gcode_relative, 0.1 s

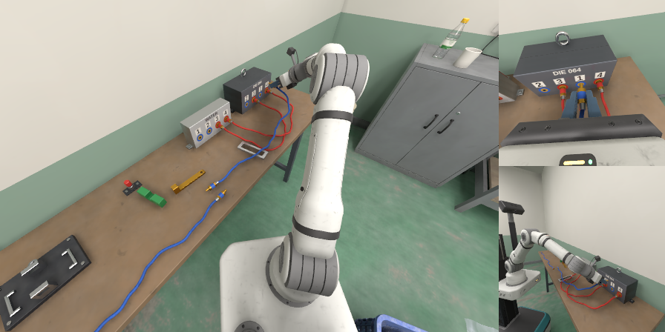R 821 -87 126, 62 49 -61, 63 -78 1, 16. Base. Camera -1 140 561, 61 -8 -79, -13 -99 0

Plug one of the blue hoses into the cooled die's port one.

G91 G1 X3.0 Y2.4 Z-15.1 A-0.3 B0.5 C1.6 S0.1
